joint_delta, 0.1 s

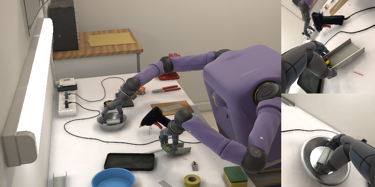R joints 98 32 -86 79 54 -50 63, 744 -142 27, 11 25 -96, 99 0 12, 64, tips 17 0 106, 26 79 107, 7 79 107. L joints 70 51 -47 113 81 -73 -21, 547 197 42, 10 4 -99, -35 94 0, 48, tips 17 -8 105, 26 -71 107, 7 -71 107. Torso joints 151. Camera 878 1544 883, -15 -91 -39, -98 18 -4

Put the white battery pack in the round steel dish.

R500500500500500500500505t500497500i500503500m500503500 L500500500500500500500506t500504500i500496500m500496500
